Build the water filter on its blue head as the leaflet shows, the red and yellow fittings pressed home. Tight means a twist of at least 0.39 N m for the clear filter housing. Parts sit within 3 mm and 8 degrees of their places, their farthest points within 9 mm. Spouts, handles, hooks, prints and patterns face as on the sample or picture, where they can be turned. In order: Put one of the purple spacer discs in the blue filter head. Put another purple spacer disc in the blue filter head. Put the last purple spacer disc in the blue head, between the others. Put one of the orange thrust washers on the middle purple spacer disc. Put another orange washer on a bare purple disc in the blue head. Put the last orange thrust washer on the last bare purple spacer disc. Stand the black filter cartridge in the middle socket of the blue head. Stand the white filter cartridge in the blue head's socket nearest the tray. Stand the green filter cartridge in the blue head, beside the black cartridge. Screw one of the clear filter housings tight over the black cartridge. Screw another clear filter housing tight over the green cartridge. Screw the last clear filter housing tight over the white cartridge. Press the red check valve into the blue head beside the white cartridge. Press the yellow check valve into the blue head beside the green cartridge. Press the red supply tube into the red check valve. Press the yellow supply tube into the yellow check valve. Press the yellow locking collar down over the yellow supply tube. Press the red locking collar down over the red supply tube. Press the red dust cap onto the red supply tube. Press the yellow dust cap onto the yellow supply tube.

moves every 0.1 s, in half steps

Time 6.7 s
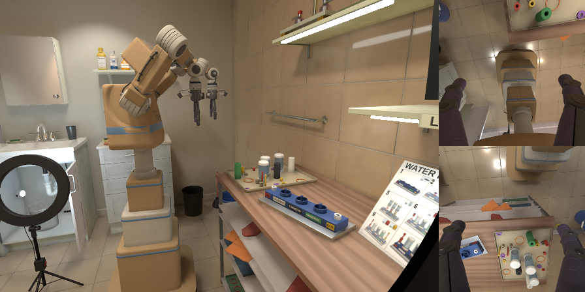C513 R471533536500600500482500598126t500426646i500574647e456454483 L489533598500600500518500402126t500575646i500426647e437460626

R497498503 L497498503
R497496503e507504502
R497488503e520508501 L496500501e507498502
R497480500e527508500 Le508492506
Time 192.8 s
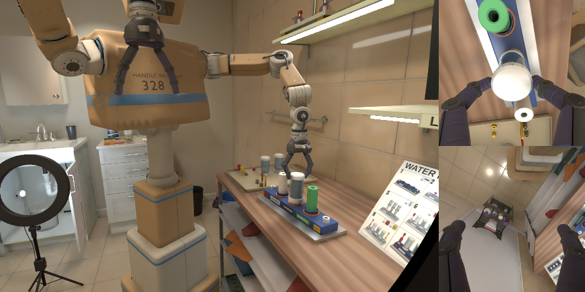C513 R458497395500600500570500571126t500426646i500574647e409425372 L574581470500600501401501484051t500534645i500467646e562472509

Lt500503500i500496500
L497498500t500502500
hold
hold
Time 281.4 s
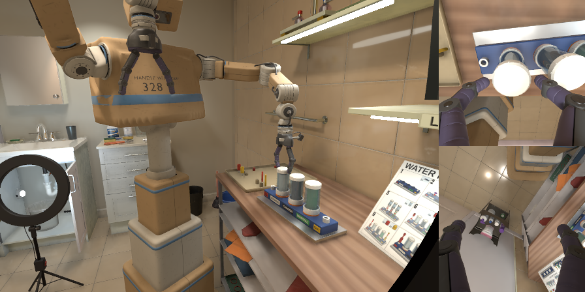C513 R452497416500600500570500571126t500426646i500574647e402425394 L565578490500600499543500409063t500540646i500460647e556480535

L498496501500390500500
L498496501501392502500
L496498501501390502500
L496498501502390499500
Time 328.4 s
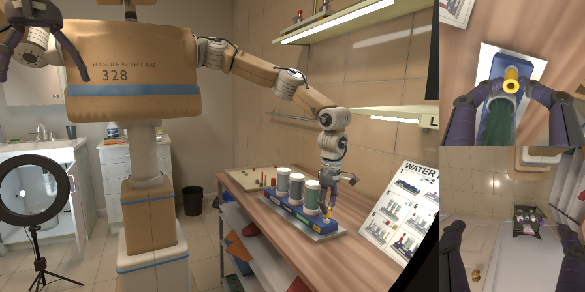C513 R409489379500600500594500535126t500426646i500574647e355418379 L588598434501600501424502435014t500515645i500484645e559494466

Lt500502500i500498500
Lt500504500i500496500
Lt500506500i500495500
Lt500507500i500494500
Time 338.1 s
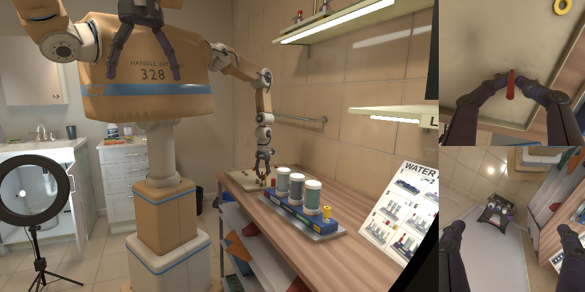C513 R462489380500600500571500570126t500426646i500574647e413418357 L553610549500600500559500419008t500512646i500487646e550484556

Lt500495500i500505500
Lt500489495i500516493
Lt500479487i500532480
Lt500470479i500543467
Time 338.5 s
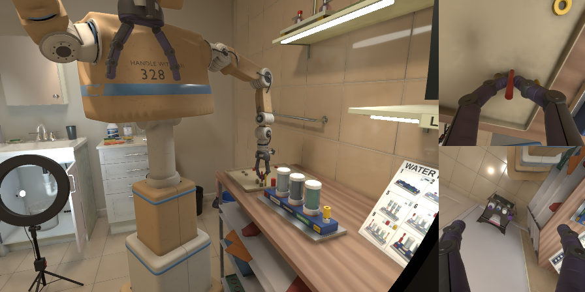C513 R462489380500600500571500570126t500426646i500574647e413418357 L553610549500600500559500419003t500509646i500489646e550484556

L498496501t500472481i500541469
L498488501t500471481i500542469
L497478500t500472482
L497464500
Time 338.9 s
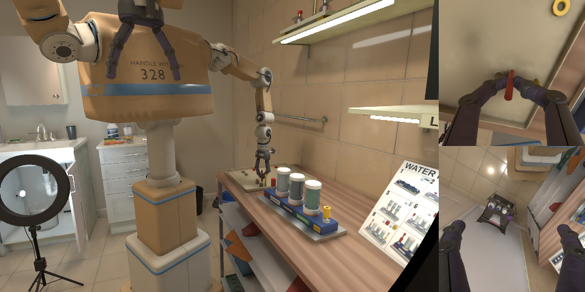C513 R462489380500600500571500570126t500426646i500574647e413418357 L553608549500600500559500419001t500508645i500489646e550482557

L497454500
L497458500
L497470500
L498482501
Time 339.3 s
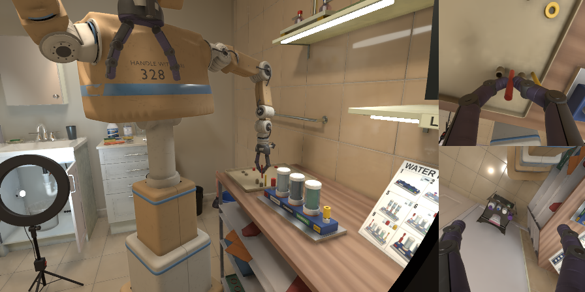C513 R462489380500600500571500570126t500426646i500574647e412418357 L553601549500600500559500419001t500508645i500489646e550475559

L498492501
hold
hold
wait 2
L497486497500496500500
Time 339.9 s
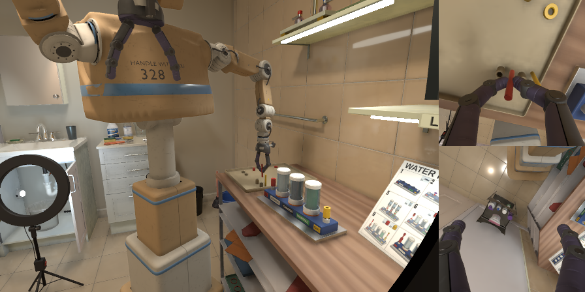C513 R462489380500600500571500570126t500426646i500574647e412418357 L554600549500600500559500420001t500508645i500489646e550475559

L498472494500492500500
L500458484500484500500
L502450472498476501500
L504452459500470503500
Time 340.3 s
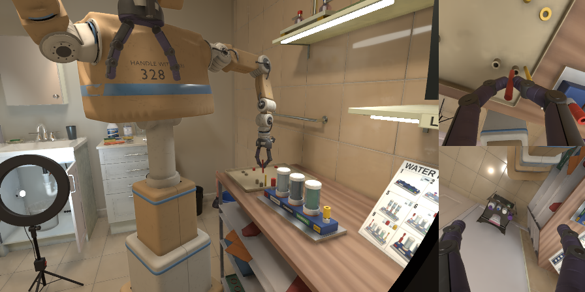C513 R462489380500600500571500570126t500426646i500574647e412418357 L554592545499600500570500428001t500508645i500489646e549469561

L505456451500466503500
L505466448501464502500
L506472447501464502500
L505476445501464504500
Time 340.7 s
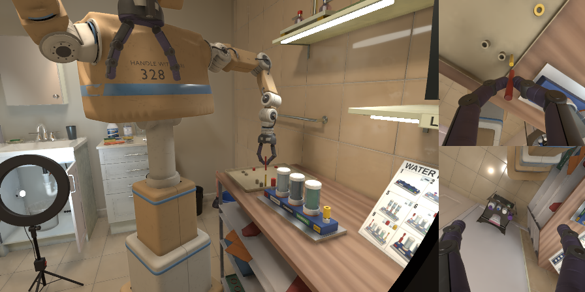C513 R462489380500600500571500570126t500426646i500574647e413418357 L556586534498600500585502448001t500508645i500489646e549467561

L505478442501464504500
L504482444501464502500
L504484444501464502500
L505484445501464502500
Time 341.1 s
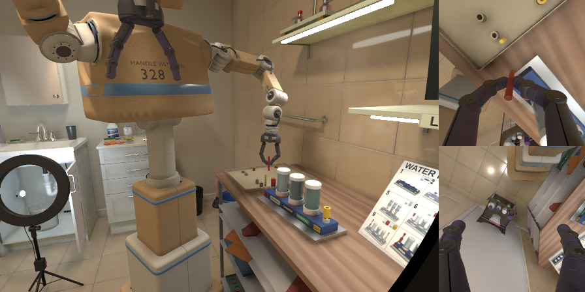C513 R462489380500600500571500570126t500426646i500574647e413418357 L557582522496600500596504471001t500508645i500489646e551470558

L505484442503464503500
L505486442503462503500
L505490445501464502500
L503496449503468500500
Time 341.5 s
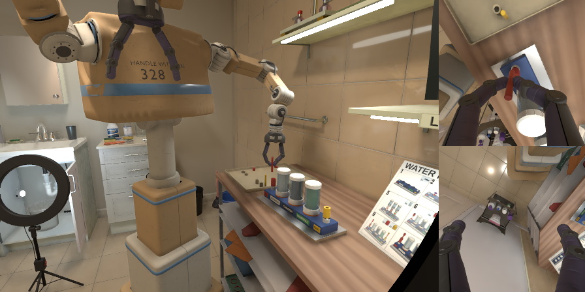C513 R462489380500600500571500570126t500426646i500574647e412418357 L559580511495600500600505497001t500508645i500489646e555476553

L503500458503474500500e519522464
L500508473501482502500
L498514489
L497510497500496500500
